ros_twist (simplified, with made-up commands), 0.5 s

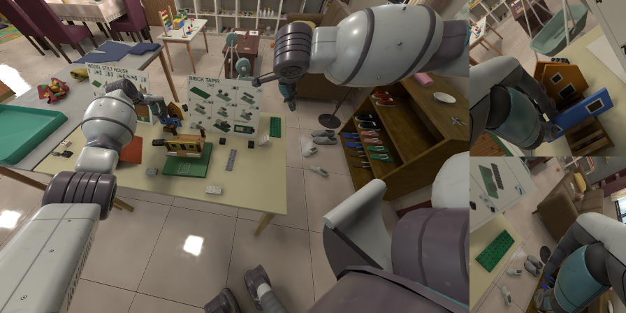R 519 -476 284, -25 -35 -91, 82 -57 0, 14, tips 22 34 153, 23 82 155, 9 54 92. L 981 -28 65, 0 0 -100, -74 68 0, 0, tips 22 -49 153, 34 -69 154, 9 -68 154. Base. Head -30 55. Camera 187 -36 651, 50 -29 -82, -50 -87 0

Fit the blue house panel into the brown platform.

right_twist: {linear: {x: 0.000, y: 0.000, z: 0.000}, angular: {x: 0.00, y: 0.00, z: 0.00}}
right_gripper: {position: 0.014}
right_thumb: {thumb_x: 0.000, thumb_y: 0.000, thumb_z: 0.000}
right_index: {index_x: 0.000, index_y: 0.000, index_z: 0.000}
right_middle: {middle_x: 0.000, middle_y: 0.000, middle_z: 0.000}
left_twist: {linear: {x: -0.005, y: 0.000, z: 0.071}, angular: {x: 0.00, y: 0.00, z: 0.01}}
left_gripper: {position: 0.000}
left_thumb: {thumb_x: 0.000, thumb_y: 0.000, thumb_z: 0.000}
left_index: {index_x: 0.000, index_y: 0.000, index_z: 0.000}
left_middle: {middle_x: 0.000, middle_y: 0.000, middle_z: 0.000}
cmd_vel: {linear: {x: 0.000, y: 0.000}, angular: {z: 0.000}}
head: {pan: 0.00, tilt: 0.00}
